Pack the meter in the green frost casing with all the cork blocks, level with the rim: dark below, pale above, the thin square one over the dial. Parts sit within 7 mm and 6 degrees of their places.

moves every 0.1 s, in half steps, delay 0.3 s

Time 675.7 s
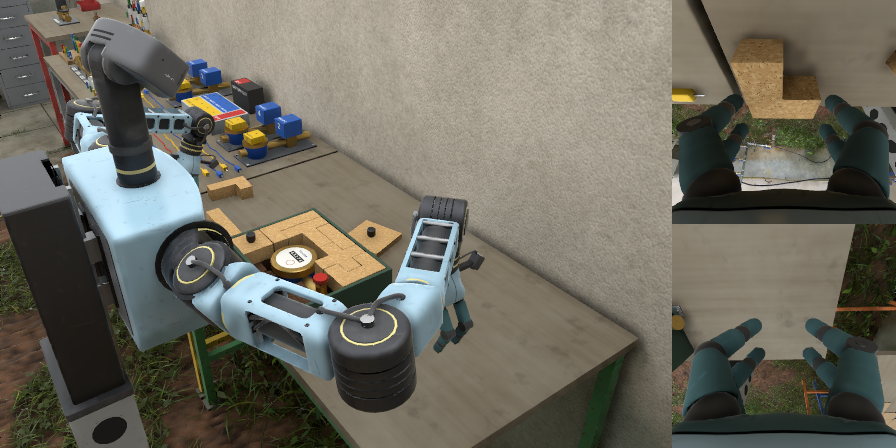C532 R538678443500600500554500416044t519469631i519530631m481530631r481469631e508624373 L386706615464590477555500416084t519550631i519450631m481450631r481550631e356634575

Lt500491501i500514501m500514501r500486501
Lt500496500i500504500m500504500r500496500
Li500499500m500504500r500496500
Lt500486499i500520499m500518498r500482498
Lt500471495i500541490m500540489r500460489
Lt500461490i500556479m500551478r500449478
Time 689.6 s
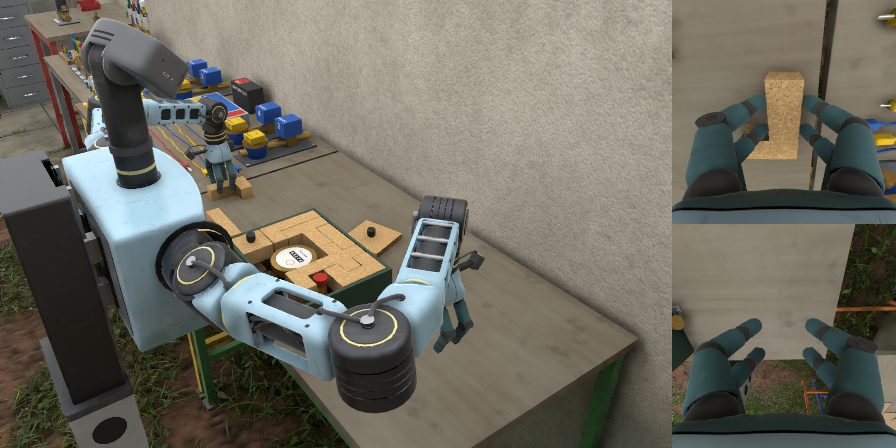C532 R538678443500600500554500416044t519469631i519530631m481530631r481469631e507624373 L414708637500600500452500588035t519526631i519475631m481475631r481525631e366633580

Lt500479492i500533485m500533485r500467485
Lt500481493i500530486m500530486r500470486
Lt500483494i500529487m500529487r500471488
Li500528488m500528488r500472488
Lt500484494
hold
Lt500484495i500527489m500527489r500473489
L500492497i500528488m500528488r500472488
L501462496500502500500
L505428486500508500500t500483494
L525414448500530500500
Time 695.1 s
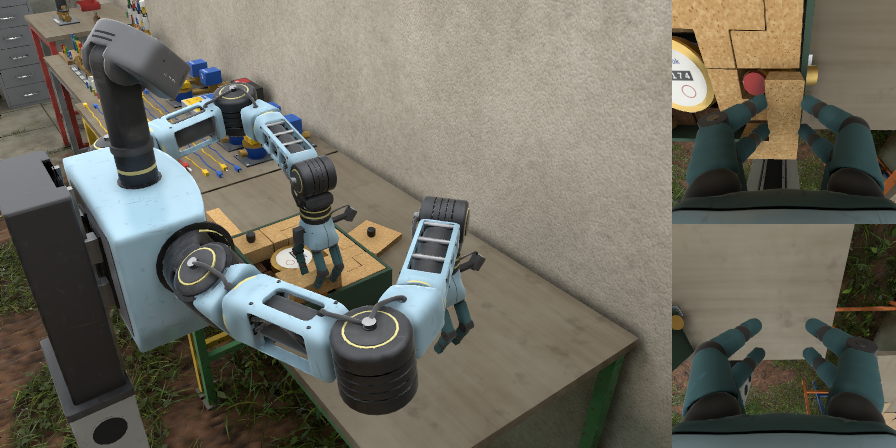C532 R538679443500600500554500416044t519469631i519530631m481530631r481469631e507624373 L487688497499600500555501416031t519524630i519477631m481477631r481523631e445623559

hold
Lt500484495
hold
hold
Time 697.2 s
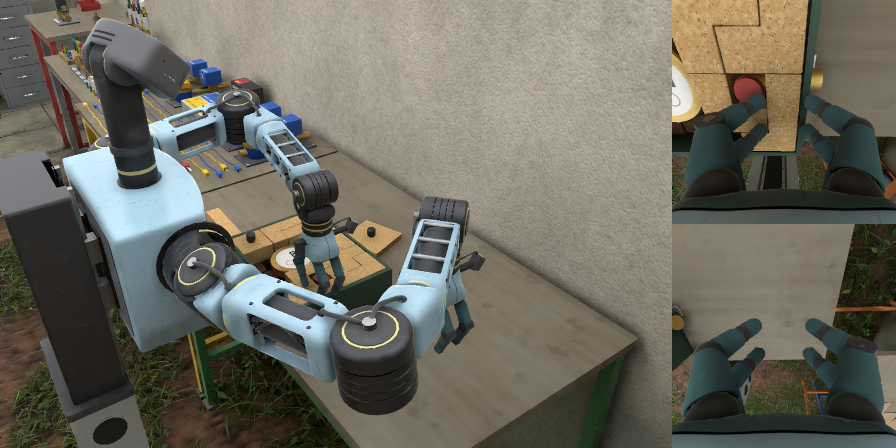C532 R538679443500600500554500416044t519469631i519530631m481530631r481469631e507624373 L487694496499600499555500416040t519529630i519472631m481472631r481528631e445626559

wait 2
L497466500
L497440500
L497440500t500501500i500499500m500499500r500501500
L497464500t500502500r500502500
hold
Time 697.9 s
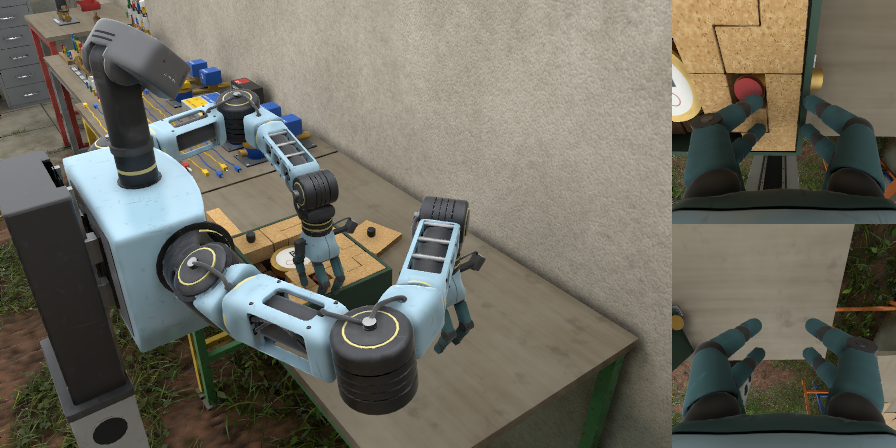C532 R538679443500600500554500416044t519469631i519530631m481530631r481469631e507624373 L488691496499600499555500416041t519528630i519470631m481471631r481528631e445624559

Lt500502500
Lt500501501
Lt500501501
L486498515500494500500t500501500i500499500m500499500r500501500
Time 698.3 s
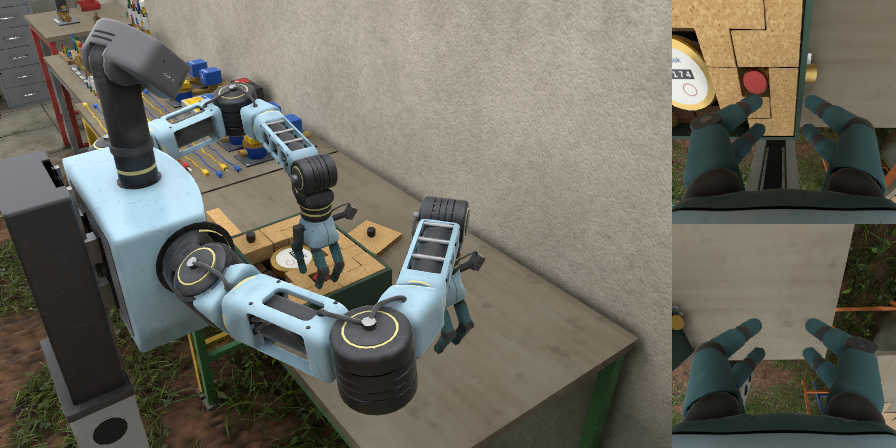C532 R538679443500600500554500416044t519469631i519530631m481530631r481469631e507624373 L487685496499600499555500416043t519529630i519470631m481470631r481530631e444622559

L467498543500480500500t500501500e466486534
L442496579503462500500e434488566
L422496609503448500500e400486587
L408496626502438501500
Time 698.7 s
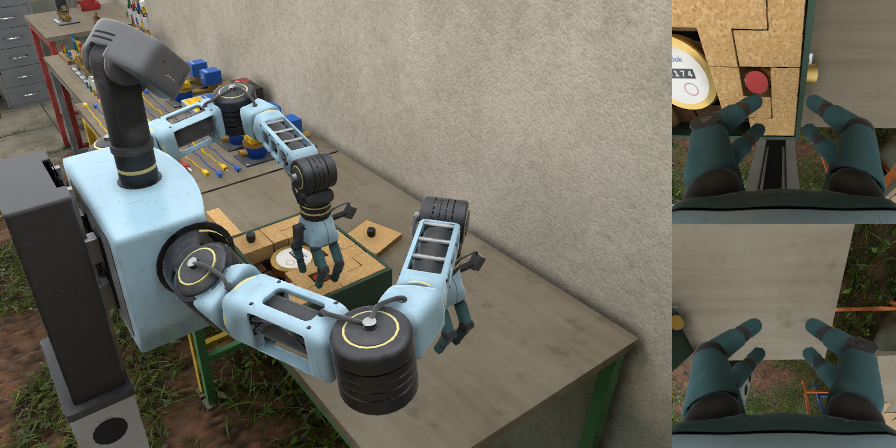C532 R538679443500600500554500416044t519469631i519530631m481530631r481469631e507624373 L487685497499600499556500417045t519531631i519470631m481470631r481530631e444622560

L401496633502434501500
L399496634502432501500
L399496634502432501500
L399498634502432501500
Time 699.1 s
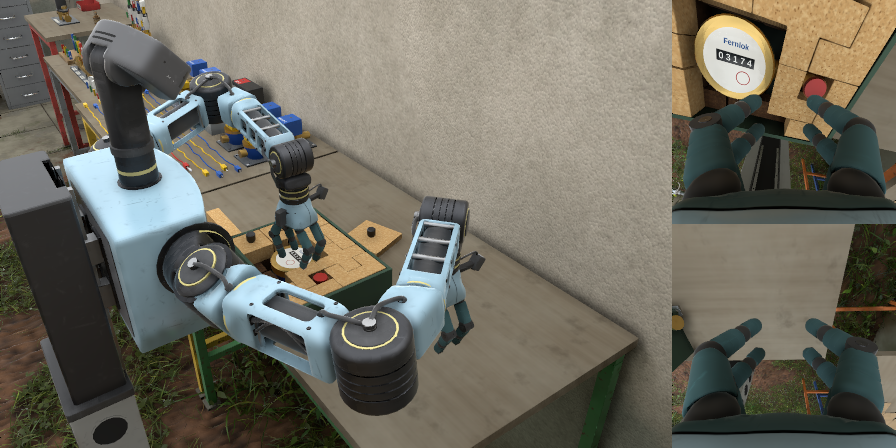C532 R538679443500600500554500416044t519469631i519530631m481530631r481469631e507625373 L475685515500600499577500437046t519531631i519469631m481469631r481531631e430620572

L398500636502432501500
L399508634502432501500
L399522634502432504500
L402534631502434504500
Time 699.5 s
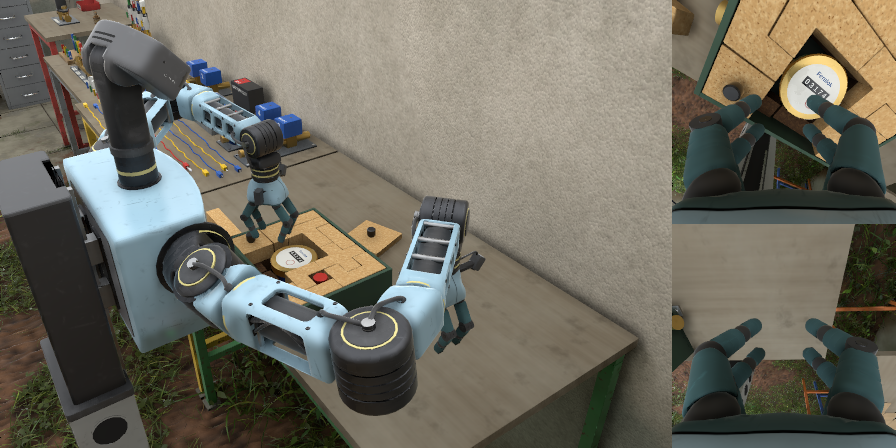C532 R538679443500600500554500416044t519469631i519530631m481530631r481469631e507625373 L459684537501600499596499471046t519531631i519469631m481469631r481531631e402622584

L402542631503434502500
L403546630503436502500
L403546630503436502500
L414540615502442501500
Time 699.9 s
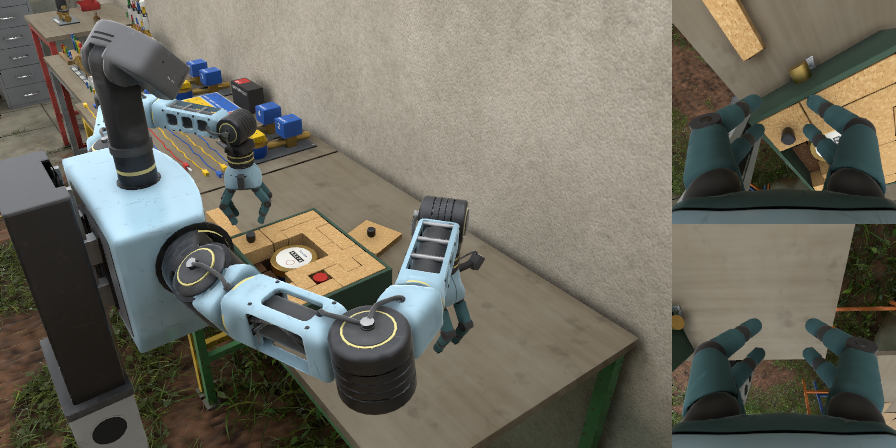C532 R538678443500600500554500416044t519469631i519530631m481530631r481469631e507625373 L443688559500600499600500509046t519531631i519469631m481469631r481531631e372629582

L431532593502454501500
L451522563504468501500e465512473
L470514540503480502500
hold
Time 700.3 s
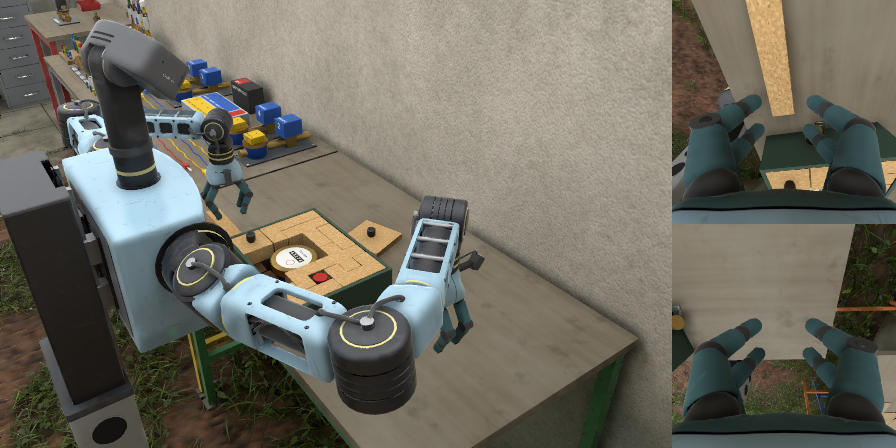C532 R538678443500600500554500416044t519469631i519530631m481530631r481469631e507625373 L427695581501600499589500545046t519531631i519469631m481469631r481531631e351634572

L491502508
L496500502
hold
hold
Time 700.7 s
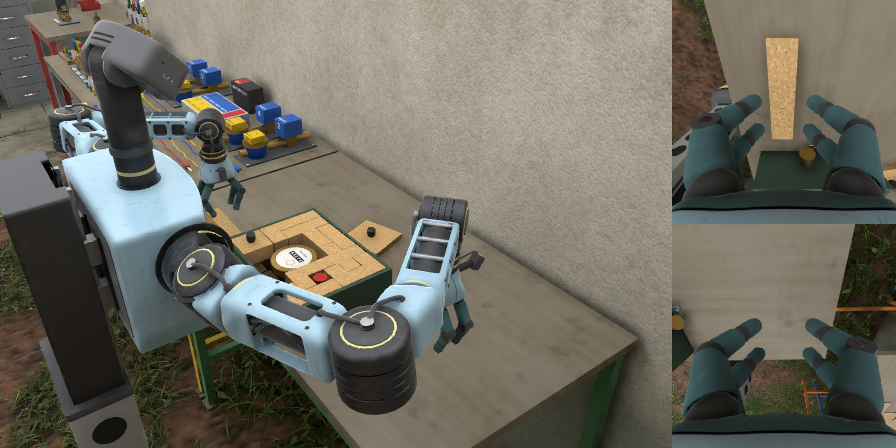C532 R538678443500600500554500416044t519469631i519530631m481530631r481469631e508625373 L423697586500600500585500553046t519531631i519469631m481469631r481531631e348635570

hold
hold
L500500497
hold
hold
L500498497
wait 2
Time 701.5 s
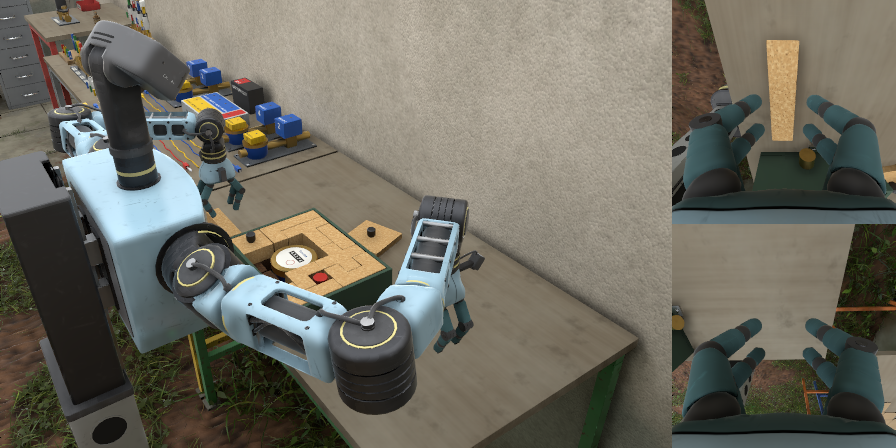C532 R538678443500600500554500416044t519469631i519530631m481530631r481469631e508625373 L423697586499600500585500553046t519531631i519469631m481469631r481531631e349635570

hold
L497526498501500498500
L495550496
L495562496500500497500
L497556498
L498536499
hold
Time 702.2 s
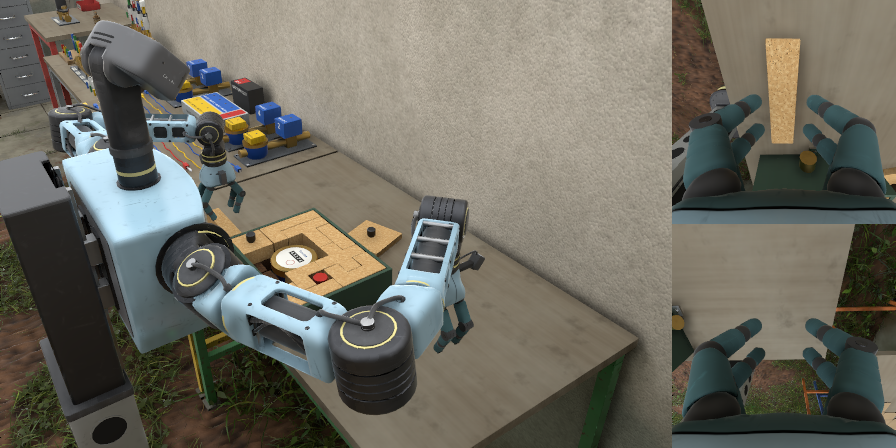C532 R538678443500600500554500416044t519469631i519530631m481530631r481469631e508625373 L423702586500600501585500553046t519531631i519469631m481469631r481531631e349635570

hold
hold
hold
Lt500495500i500504500m500504500r500496500
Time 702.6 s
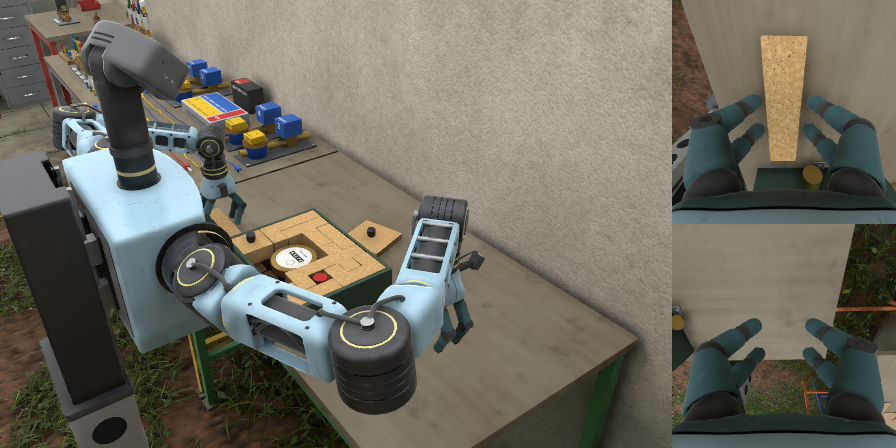C532 R538678443500600500554500416044t519469631i519530631m481530631r481469631e508625373 L423708586501600500585499553046t519531631i519469631m481469631r481531631e349635571

hold
Li500504500m500504500r500496500
Lt500495500i500504500m500504500r500496500
Li500504500m500504500r500496500
Li500504500m500504500r500496500
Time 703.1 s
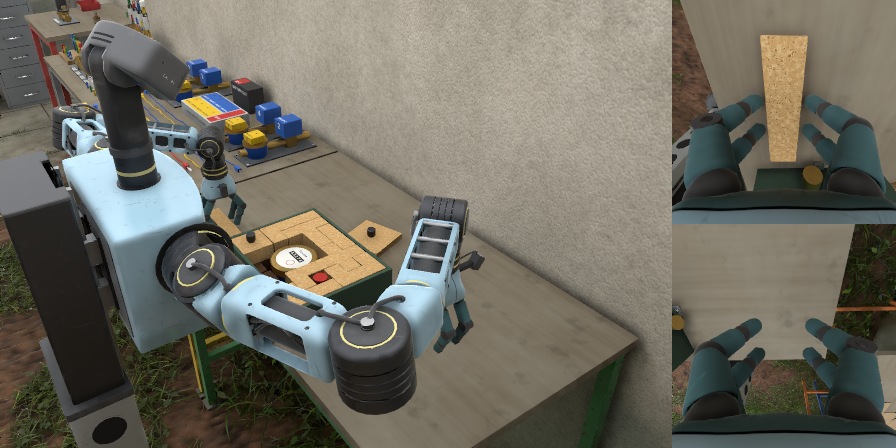C532 R538678443500600500554500416044t519469631i519530631m481530631r481469631e508625373 L423708586501600500585499553041t519528631i519471631m481471631r481529631e349635571

Lt500495498i500509498m500508498r500492498
Lt500484494i500525491m500524491r500476491
Lt500475489i500537482m500536482r500464482
Lt500478491i500535484m500534484r500467485
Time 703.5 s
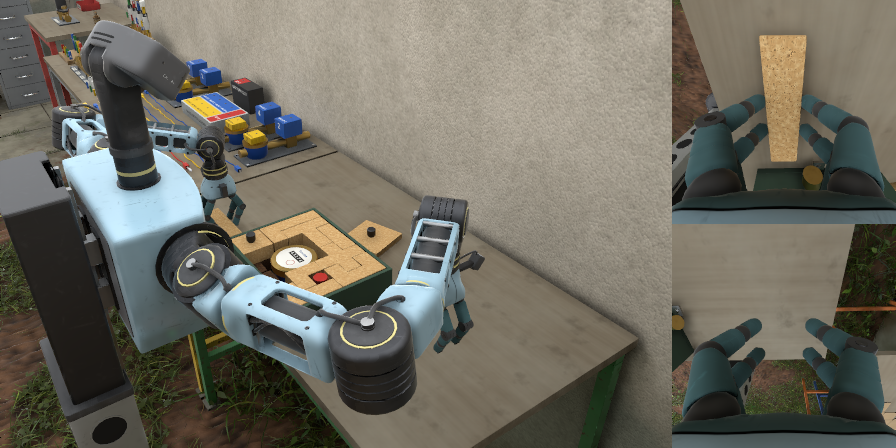C532 R538678443500600500554500416044t519469631i519530631m481530631r481469631e508625373 L423708586501600500585499553034t519524631i519474631m481474631r481525631e349635571

Lt500480492i500533485m500532485r500469486
Lt500481493i500532486m500531486r500471487
Li500531486
Lt500482493m500530487r500472488
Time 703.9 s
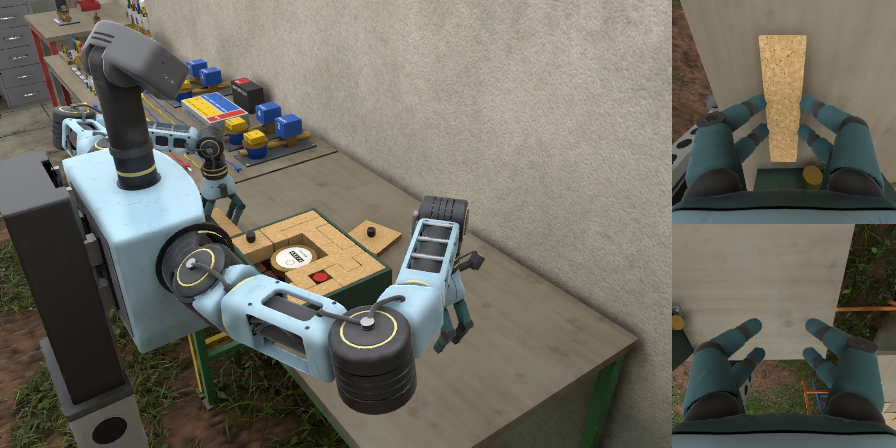C532 R538678443500600500554500416044t519469631i519530631m481530631r481469631e508625373 L423708586501600500585499553030t519522630i519476631m481476630r481523630e349635571

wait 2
L500464497
L503426490
L517394465
L533384434
L551386408
L566396392499498502500
L583420385e602466561
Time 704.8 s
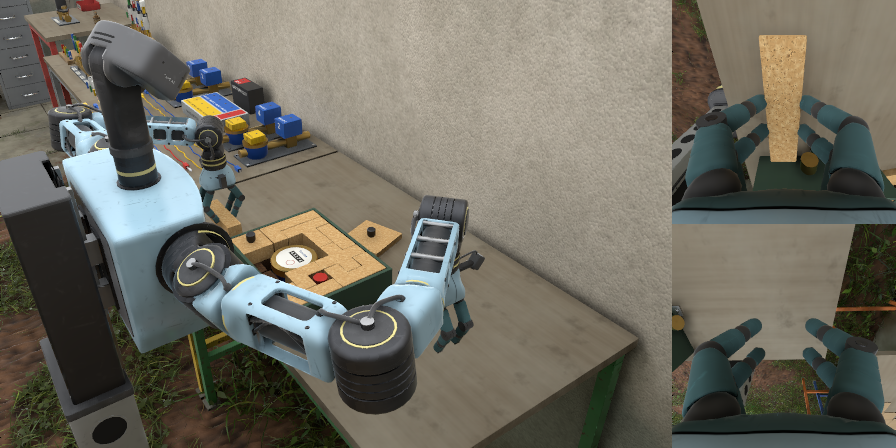C532 R538678443500600500554500416044t519469631i519530631m481530631r481469631e508625373 L423699584501600500585499553030t519522630i519476631m481476630r481523630e348635570

L596444382499498502500e632452561
L600470373e651442556
L595486363
L582496354
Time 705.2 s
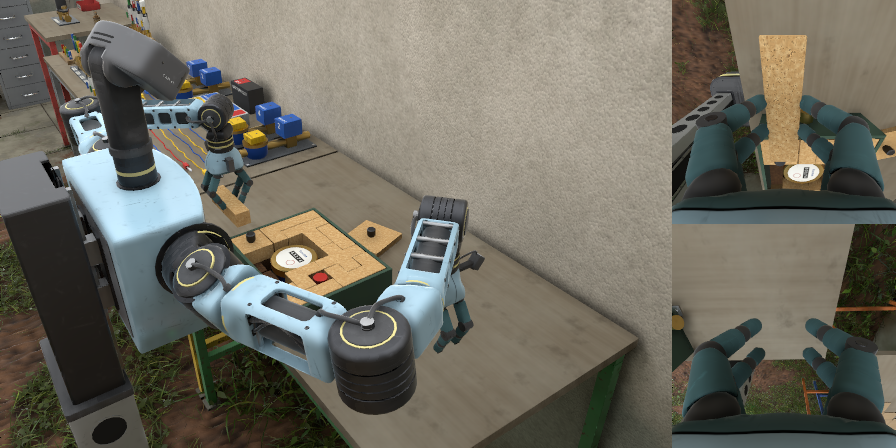C532 R538678443500600500554500416044t519469631i519530631m481530631r481469631e508625373 L434682568501600501585499553030t519522630i519476631m481476630r481523630e358632576

L568500346498498499500
L552508341
L538518345497498500500
L524530377e626484471
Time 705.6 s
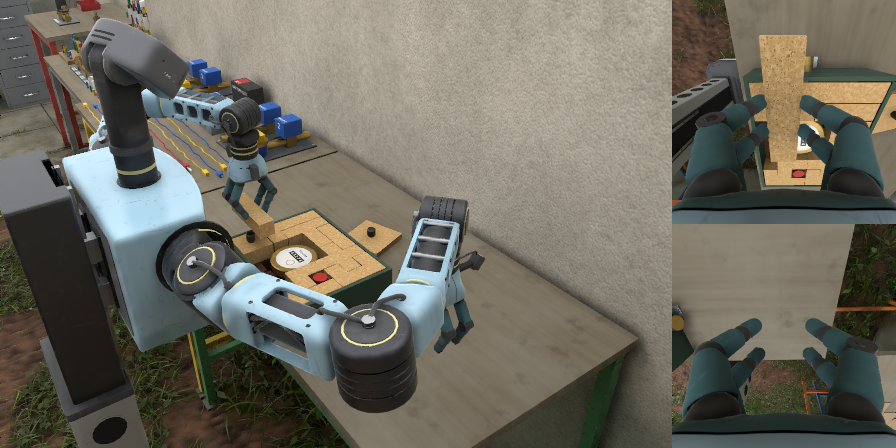C532 R538679443500600500554500416044t519469631i519530631m481530631r481469631e508624373 L450678547500600501584500554030t519522630i519476631m481476630r481523630e384623584

L513540417
L504536458
L501526483
L498514496
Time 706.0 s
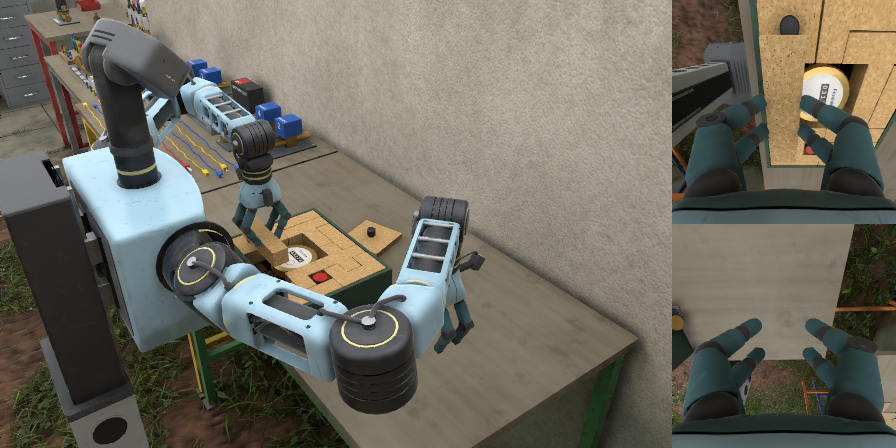C532 R538679443500600500554500416044t519469631i519530631m481530631r481469631e507624373 L458681521499600502584500554030t519522630i519476631m481476630r481523630e414618580

hold
hold
Lt500483494
hold
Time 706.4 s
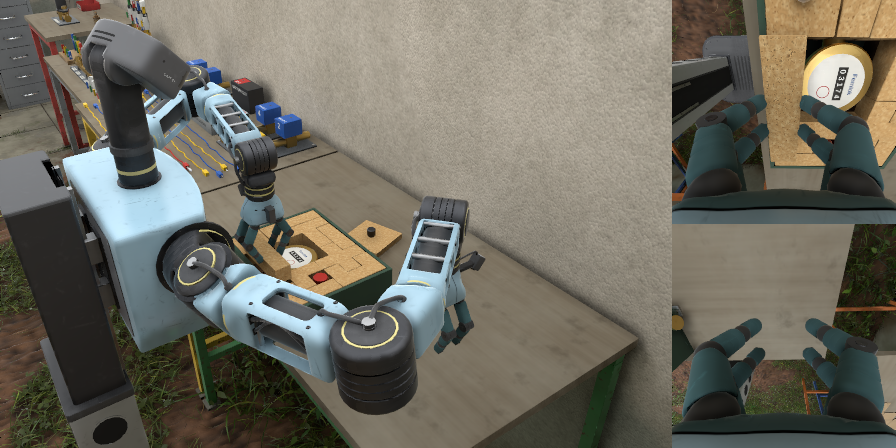C532 R538678443500600500554500416044t519469631i519530631m481530631r481469631e507624373 L459685517499600501584500555030t519522630i519476631m481476630r481523630e417619579

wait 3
L496498502
hold
hold
L497500500
hold
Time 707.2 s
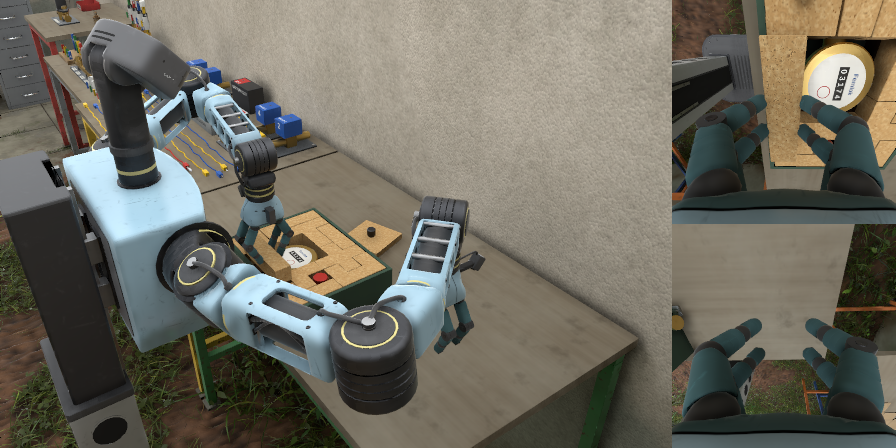C532 R538679443500600500554500416044t519469631i519530631m481530631r481469631e507624373 L459686517499600500584500555030t519522630i519476631m481476630r481523630e416619579

hold
L499510502498500499500
L499520502497502498500
L498522503
L497518500
L497510500
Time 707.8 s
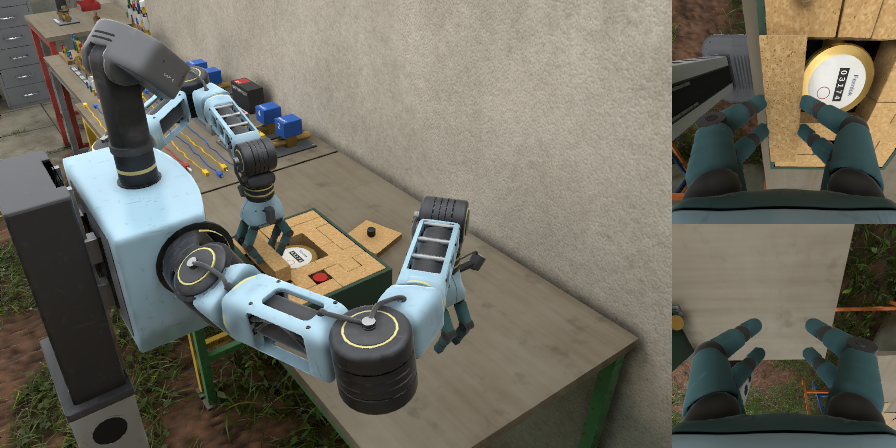C532 R538679443500600500554500416044t519469631i519530631m481530631r481469631e507624373 L459686517500600500584500555030t519522630i519476631m481476630r481523630e416619580

hold
hold
hold
L497516500500500503500
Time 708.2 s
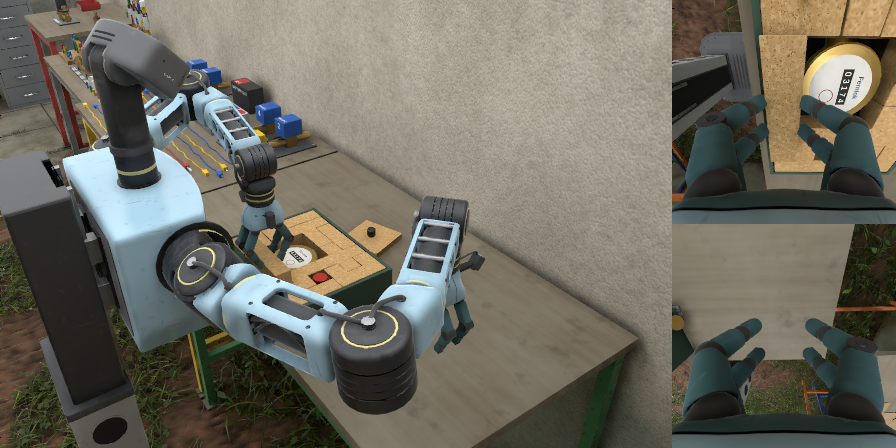C532 R538679443500600500554500416044t519469631i519530631m481530631r481469631e507624373 L459689518500600499584500554030t519522630i519476631m481476630r481523630e416621580

L496530499
L497530498
hold
hold
L497500500
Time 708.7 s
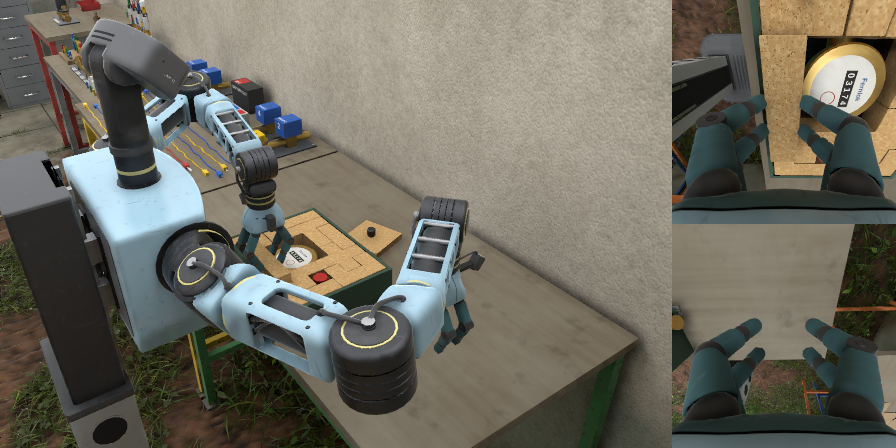C532 R538679443500600500554500416044t519469631i519530631m481530631r481469631e507624373 L459692518499600499584501554030t519522630i519476631m481476630r481523630e416622580

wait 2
Lt500491498i500516495m500516495r500485496
Lt500501500i500501500m500501500r500501500
Lt500502500i500498500m500498500r500502500
Lt500503500i500496500m500496500r500503500
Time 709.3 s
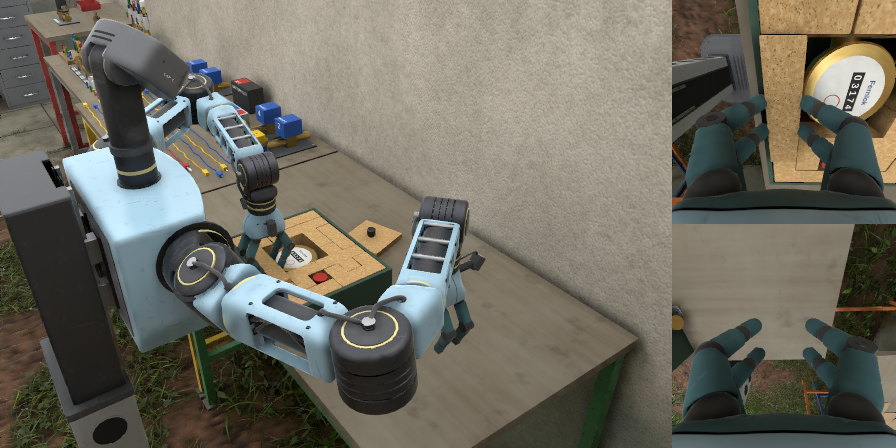C532 R538679443500600500554500416044t519469631i519530631m481530631r481469631e507624373 L459694517499600499584501554031t519523630i519476630m481476630r481523630e417623580

Lt500502500i500496500m500496500r500502500
Lt500502500
Lt500502500i500498500m500498500r500502500
Lt500503500i500498500m500498500r500503500
